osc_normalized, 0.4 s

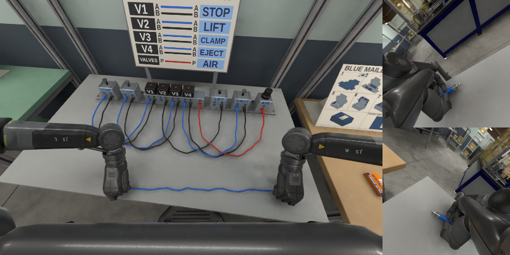R 181 -330 854, -1 -1 -100, -100 3 1, 0, tips 18 37 105, 19 55 106, 7 43 73, -10 40 65, -21 39 58. L 196 259 855, 0 0 -100, 100 -1 0, 0, tips 18 -39 104, 19 -55 106, 6 -43 64, -9 -41 57, -21 -41 52. Base. Head 0 54. Camera 68 0 1424, 58 0 -82, 0 -100 0

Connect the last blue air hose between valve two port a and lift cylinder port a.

[0.003, 0.001, 0.155, 0.000, 0.000, 0.000, 0.99, 0.009, 0.044, -0.032, 0.010, -0.033, -0.025, 0.000, 0.000, -0.017, 0.000, 0.000, -0.017, 0.001, 0.000, -0.016, 0.005, -0.003, 0.159, 0.000, 0.000, 0.000, 0.99, 0.003, -0.019, -0.013, 0.003, 0.020, -0.012, 0.000, -0.011, -0.013, -0.003, -0.005, -0.006, -0.002, -0.006, -0.005, 0.000, 0.000, 0.000, 0.000, 0.000]
